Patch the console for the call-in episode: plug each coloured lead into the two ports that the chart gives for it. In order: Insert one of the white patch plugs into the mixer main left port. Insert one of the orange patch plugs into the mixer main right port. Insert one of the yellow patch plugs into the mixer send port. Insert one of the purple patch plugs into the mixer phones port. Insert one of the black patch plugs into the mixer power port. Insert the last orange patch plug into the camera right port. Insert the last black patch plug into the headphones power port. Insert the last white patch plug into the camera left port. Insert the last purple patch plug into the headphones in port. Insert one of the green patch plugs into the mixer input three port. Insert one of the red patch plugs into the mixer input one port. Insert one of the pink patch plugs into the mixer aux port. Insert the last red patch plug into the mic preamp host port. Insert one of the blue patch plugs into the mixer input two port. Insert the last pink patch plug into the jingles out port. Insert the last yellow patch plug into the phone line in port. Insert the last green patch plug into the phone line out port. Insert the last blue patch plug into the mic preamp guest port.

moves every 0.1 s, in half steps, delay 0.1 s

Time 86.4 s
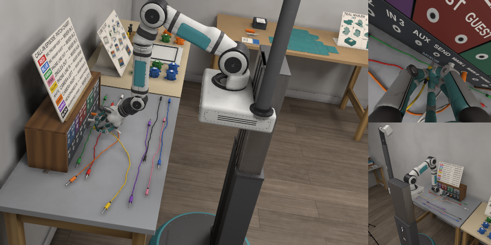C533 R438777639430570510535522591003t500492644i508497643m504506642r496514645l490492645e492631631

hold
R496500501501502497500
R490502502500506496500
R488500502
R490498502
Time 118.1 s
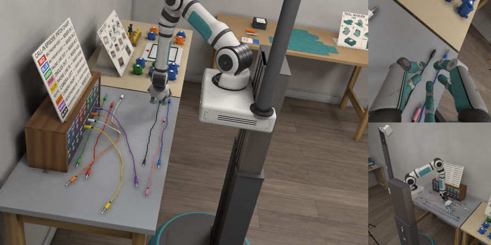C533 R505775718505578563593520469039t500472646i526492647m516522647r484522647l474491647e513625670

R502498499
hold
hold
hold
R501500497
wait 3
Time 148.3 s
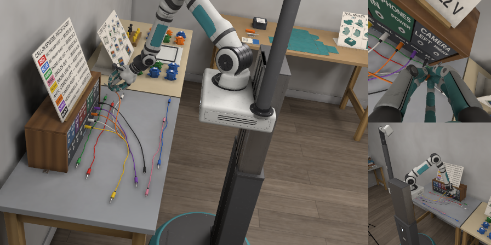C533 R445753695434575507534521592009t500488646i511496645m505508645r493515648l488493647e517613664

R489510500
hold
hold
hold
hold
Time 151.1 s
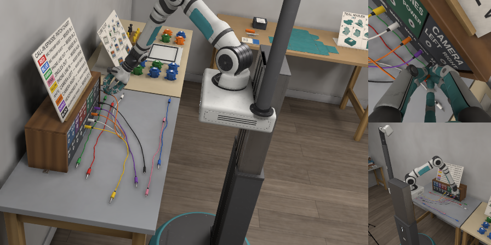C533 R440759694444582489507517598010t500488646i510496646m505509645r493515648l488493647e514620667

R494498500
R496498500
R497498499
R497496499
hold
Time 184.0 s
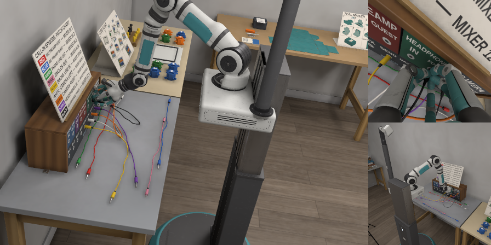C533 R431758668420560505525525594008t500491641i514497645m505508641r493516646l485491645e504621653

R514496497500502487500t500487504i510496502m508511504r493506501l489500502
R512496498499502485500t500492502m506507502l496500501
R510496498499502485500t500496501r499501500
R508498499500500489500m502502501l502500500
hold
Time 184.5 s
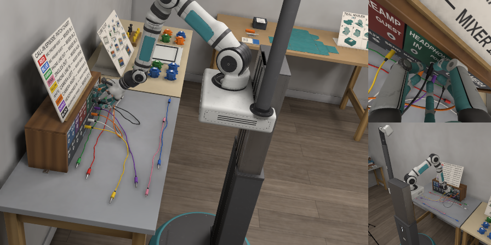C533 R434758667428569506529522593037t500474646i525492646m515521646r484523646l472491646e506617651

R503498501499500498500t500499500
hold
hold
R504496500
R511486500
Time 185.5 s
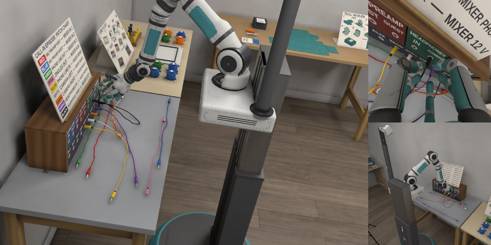C533 R442748669430571512538522590039t500473646i526492646m516522647r484523646l474491646e512606648

R520474531500532500500
R515482535500536500500
R514488537500538500500
R514490537500538500500
R514492537500536500500
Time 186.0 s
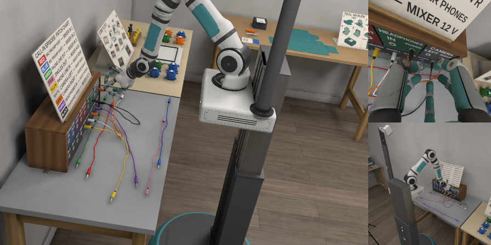C533 R446744679438571533564522573039t500472646i526492646m516522647r484523646l474491646e514603645

R513494536503536501500
R513494536503538501500
R511496536500538500500
R512498538500538500500
R514498537502538499500
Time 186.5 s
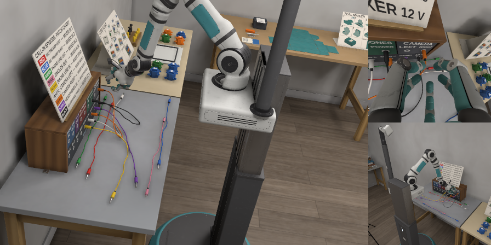C533 R449743690452571552585523548039t500472646i526492646m516522647r484523646l474491646e513603643

R513500536502536499500
R513504536500536500500
R514510537500538500500
R512514538500538500500
R512522538500538500500
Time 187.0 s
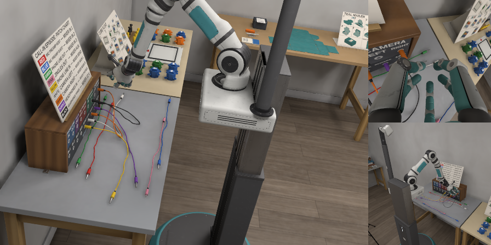C533 R453745699470571564595522520039t500472646i526492646m516522647r484523646l474491646e510606643

R512528538500538500500
R513542536500536500500
R513552536500536500500
R513562534500534500500
R512566532500530500500
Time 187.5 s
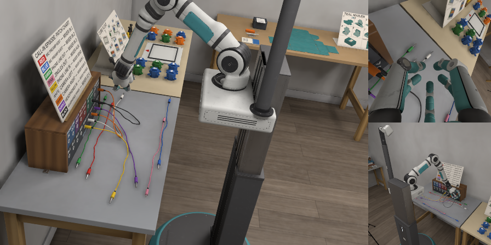C533 R456756709493571570597522487039t500472646i526492646m516522647r484523646l474491646e503618647

R510560526502526499500
R508550522500522500500
R506538517500516500500
R507528512500512500500
R505514507
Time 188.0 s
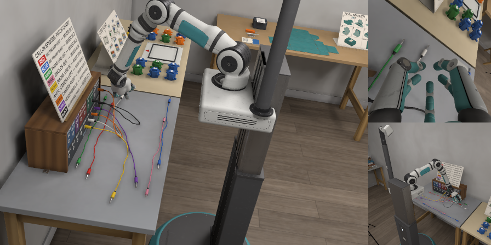C533 R458770715509571570592522466039t500472646i526492646m516522647r484523646l474491646e496636652

R503504501500502500500
hold
hold
R500500513501500502500
R497504527
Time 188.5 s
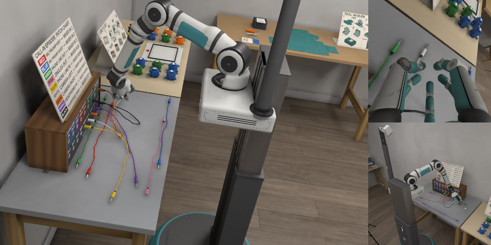C533 R458771717509571570591522465039t500472646i526492646m516522647r484523646l474491646e496637653

R496506540500502500500
R493508550
R492510558500502500500
R489512564500502500500
R490514559
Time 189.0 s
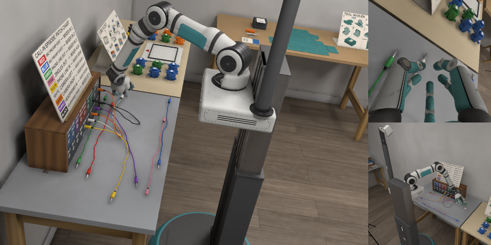C533 R456774730511571570591522464039t500472646i526492646m516522647r484523646l474491646e498644660

R493518550501502502500
R495524532
R497528516
R501528504
R502526499
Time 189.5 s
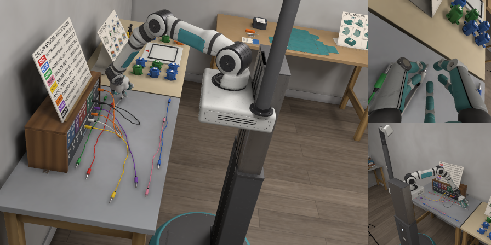C533 R454781738512571570590522463039t500472646i526492646m516522647r484523646l474491646e498653663

R502524499
R502522499
R502516499
R501510497
hold
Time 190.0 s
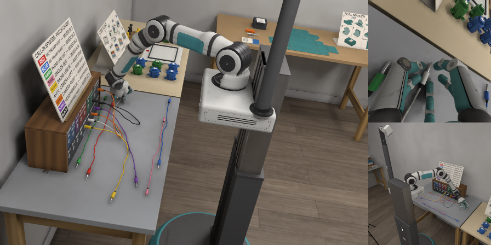C533 R454787738511571570590522463039t500472646i526492646m516522647r484523646l474491646e498659664

hold
Rr499499501
hold
Rl500501501
hold
R502500499t500503500i498501500m498497500r501497500l502501500
R501504497t500506500i494502500m496494500r504495500l505502500
R500506496t500509500i491503500m494492500r505492500l508503500
R502506495t500511500i489503500m493491500r506491500l510504500
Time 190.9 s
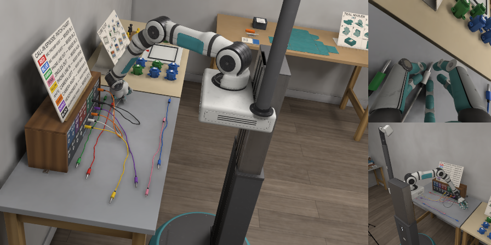C533 R454787738511571570590522463031t500476646i523493646m514519647r487519647l478492646e498660663

R503504497t500511500i489503500m493491500r500499500l510505500
R501502497t500502498i495501496m496495496r503493496l506504496
R501502497t500507493i487504489m491488488r508485488l514508488
Rt500513488i479507481m487481480r514475480l523511479
R501498497t500515489i479507483m487482482r514474479l524513479
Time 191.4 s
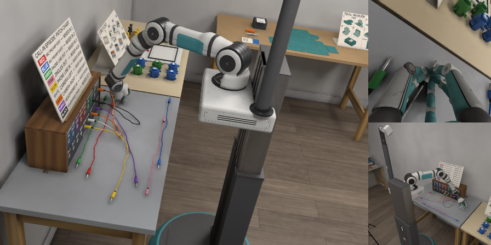C533 R454789737511571570590522463007t500488642i509496641m505507641r496514643l489491643e498661663

Rt500507495i488505491m493490491r508482487l515511488
R501496497t500500499i497502498m497496497r502489494l506508495
Rt500507496i489505492m492489491r507482487l515512488
Rt500512492i483507487m489485486r511477482l521514483
R502496499i482507486r511476481l522514482
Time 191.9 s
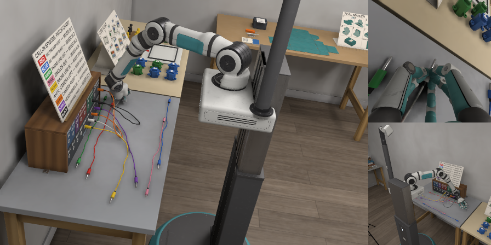C533 R454789737511571570590522463006t500489641i508496640m504507640r496514643l489491643e497661663

hold
R502496499l521513483
R502496499
hold
Rt500506496i490505492m493490492r507482488l514511489
Rt500499500i497503498m497496498r502489494l506509495
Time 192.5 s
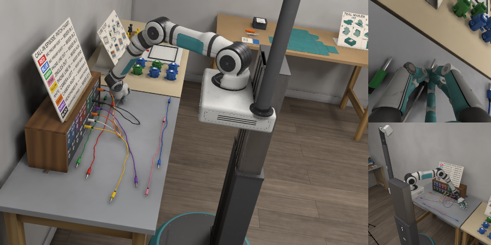C533 R454788737511571570590522463005t500489641i508496640m504507640r496513643l489491643e497660663

Rt500493503i506500503m502503503r496496500l498506501
Rt500491504i510499505m503507504r493499501l494504502
Rt500494503i508500503m502505503r495497500l496505501
R503498497t500501500i500502500m498499500r500492497l503506498
Rt500512493i484505490m491487490r510482488l518510488
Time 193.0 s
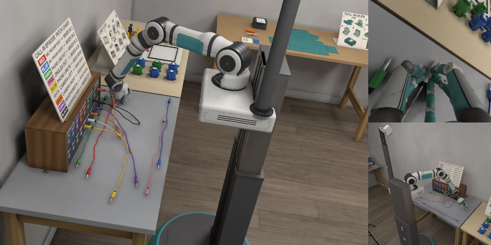C533 R454788737511571570590522463017t500481645i516496644m506511644r491516645l483491645e497660663

Rt500520488i474508481m485478481r516473479l528513479
Ri477507483m487482482r514474479
Rt500510494i485506488m490487487r510478483l520513484
Rt500503498i491504494m493492493r506484489l514510490
Rt500500499i495503496m495495496r504488492l510508493
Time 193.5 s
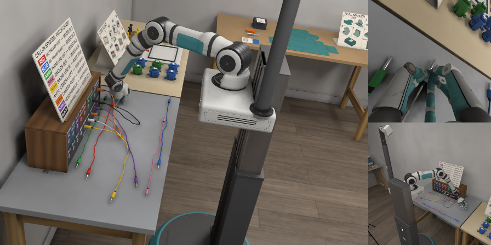C533 R454788737511571570590522463003t500491640i509497640m503506640r495512643l488490643e497660663

Rt500492503i506499502m501504502r497497498l500504499
Rt500486505i516496505m507513505r490506502l489501503
Rt500485505i518496506m509515506r489508503l486500504
Ri514497505r490508503l487501504
Ri506498502r491507503l489502502
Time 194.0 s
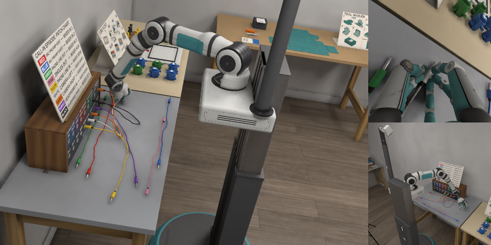C533 R454788737511571570590522463027t500476645i523494645m509517645r488517645l479490646e497660663

Rt500499501m503503501r493506503l491503502
Rr493506503
Ri499500500m502501500l492503502
Rm502500500r493506503
R504504499l492502502
R504504500r493507503l492502502
R504502500m501500500l492502502
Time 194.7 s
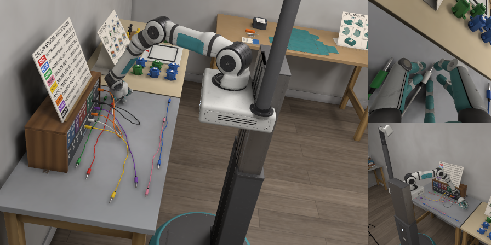C533 R454787737511571570590523463035t500473647i526493647m514521646r486520646l476492646e497660663

R505502502
R507502502t500501500i499499500m501500500l493501502
R507500502r495506503
Rl494500502
Rr497505503l495500502
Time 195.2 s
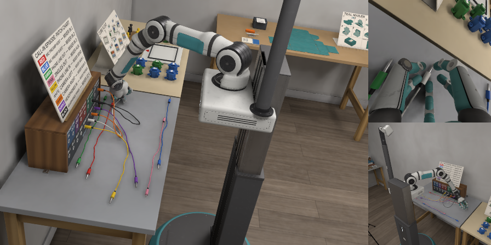C533 R454786738511571570590523463037t500474647i525492647m515521647r483522647l473493647e498659663

Rl496499502
Rr498504502l497499502
Rt500501500m500499500r499502501l498499501
R504506499t500504500i496501500m498497500r503497500l504500500
R502508493497504499500t500508500i493502500m496494500r506493499l508501500
R502508493496506500500t500510500i490503500m494492500r507490499l510503500
R502506495496504501500t500511500i489504500m493490500r507489500l511504500
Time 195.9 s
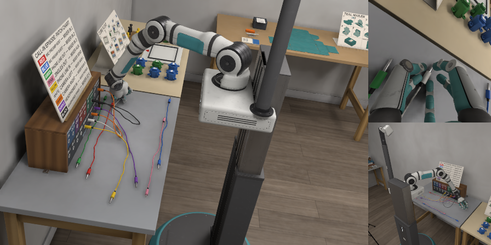C533 R454787737512571569590522462030t500478647i522492647m514519647r487520647l477492647e498660663

R503504497496502501500t500505500i495502500m497495500r499499500l505503500
R503504497t500505500i495502500m496495500r497501499l506504499
R501502497t500503498i496502497m497496497r502492496l505505496
Rt500509495i488504493m492490493r507484493l513508492
Rt500513491i481506486m489484486r512477487l520510486
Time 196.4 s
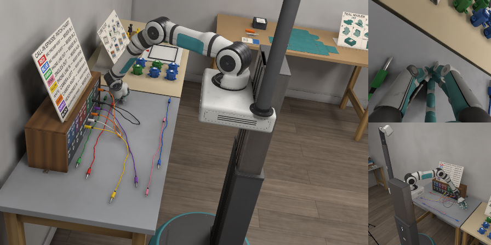C533 R454789736513573567589521459011t500489646i512496646m506509646r493516646l486492647e498661663

R502500499t500510493i485505490m491488490r509480488l517510489
R502498499t500502499i495502497m498497498r502489495l507507496
Rt500501500i496501499m499498499r501490496l505507497
hold
Ri495502497m498497498r502489495l507507495
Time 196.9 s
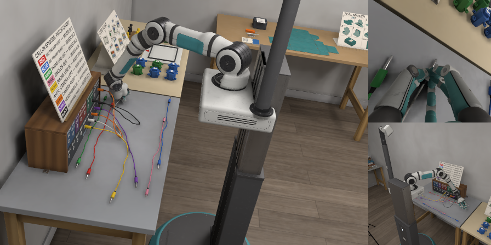C533 R454789736513573567589521459006t500490645i511496645m505507644r496515647l488491646e498661663

Rt500505497i493503495m497496497r503487494l508508494
Ri491503495m496495496r504486493l510508494
Rt500506497i490504495m495494496l511508494
Rt500506497i489504494m495493495r505485492l512509493
Rt500504498i493503496m497496498r503488494l508508495
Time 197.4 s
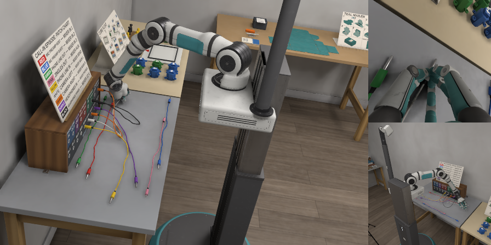C533 R454789736513573567589521459005t500491645i511496645m505506644r496514647l488491646e498661663

Rt500499500i499501499m500501500r499492497l503506498
Rt500502499i495502497m498498499r502489496l506507496
R502494499m498497498r502489495
R502486499t500504498i493503496m497496497r503487494l508507495
R504476499t500505497i491503495m496495496r504486493l510508494
R506468498500498500500t500506497i490503494m496494496r505485492l511508493
R506464498500494500500t500506496i489504493m495493495l512509492
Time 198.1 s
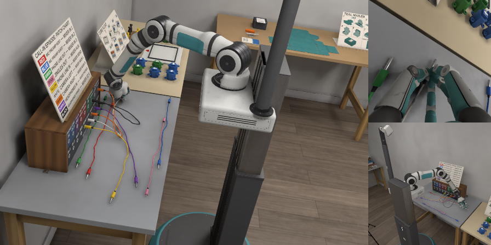C533 R454786736513573567589521460005t500491645i511496645m504506644r496515647l487491647e498656663

R508466499500494500500t500504497i492503495m497496497r503487493l509508494
R506474500500496500500t500499500i498501499m500500501r500492497l503506498
Ri499501499
Rm499500500r500491497
hold
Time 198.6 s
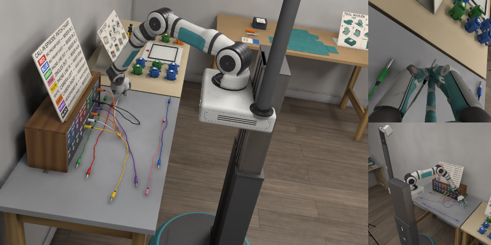C533 R455780736510573567590521463007t500490645i512496646m505507645r495515648l487491647e499650663

hold
R504496499
R504494499500498500500t500501500l505506497
R504492499500496500500
R506490500500494500500
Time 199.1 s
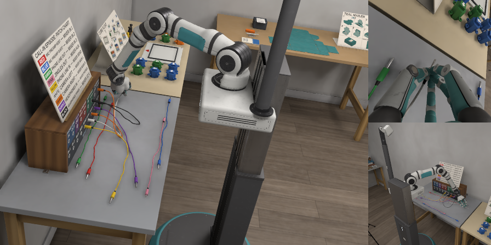C533 R455779736510573567591521464007t500490645i512496646m504506644r495515648l487491647e499649663

R508490499500494500500
R510490498502494499500t500501499
R510488498501492502500
R508486499500492500500
R506490498500496500500
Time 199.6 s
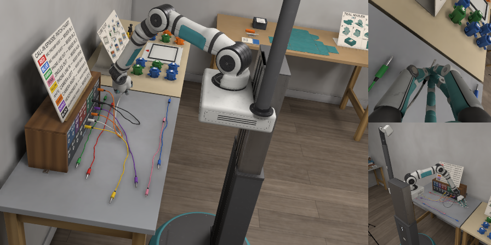C533 R456777736506573568593521469006t500490645i512496646m504506644r495515648l487491647e500646664

hold
hold
Rm500500499
Ri497501499m500500499
R502502499m499500500
R502514499500504500500i496501498m500499500
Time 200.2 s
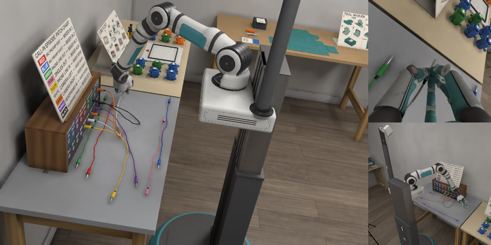C533 R457777736505573568593521471007t500490645i512496646m504507644r495515648l487491647e500645664

R502526499500506500500
R502532499
R502534499
R504532499
R501526497
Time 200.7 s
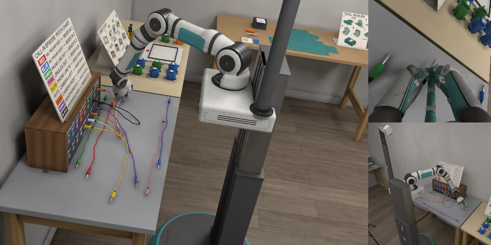C533 R457785736507573568592521468007t500490645i512496646m504506644r495515648l487491647e499653664

R501518497
R502512499
R502508499
R502504499
R501504497
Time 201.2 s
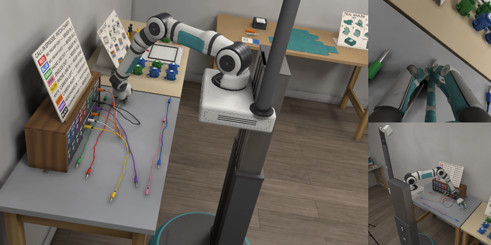C533 R457789736507573568592521468006t500490645i512496646m505506644r495515648l487491647e499656664

hold
R502502499
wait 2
R502498499t500502500m499500500
R504494499
R504486499i497502498
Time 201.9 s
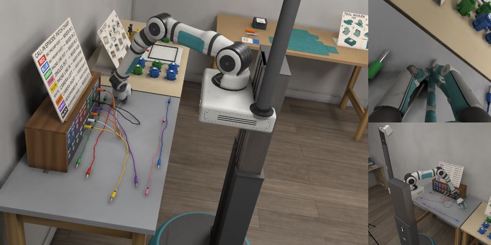C533 R457789736507573568592521468006t500490646i512496646m505506644r495515648l487491647e499656664

R504478499500498500500
R506470500500496500500i496502498r501491496
R510464498500494500500l505506497
R512458498500490500500
R514460497500488500500
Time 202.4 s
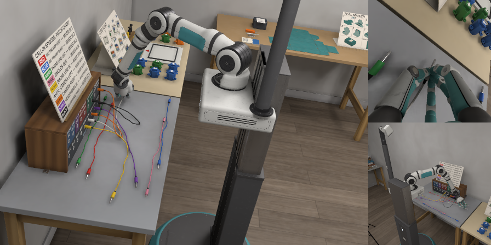C533 R458781735503573568594521473006t500490646i512496646m504506644r495515648l487491647e500647664

R510474498
R506490500
hold
hold
hold
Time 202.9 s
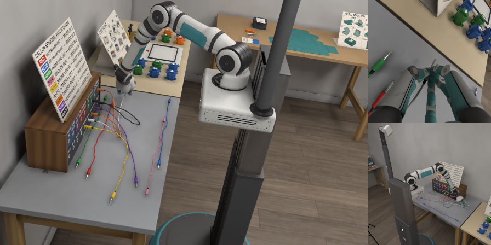C533 R459778735501573568595521476006t500490646i512496646m504506644r495515648l487491647e501643665

hold
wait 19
R504488494500494500500
R508478488500488500500
R513468484500482500500m499499500
R514464480500478500500
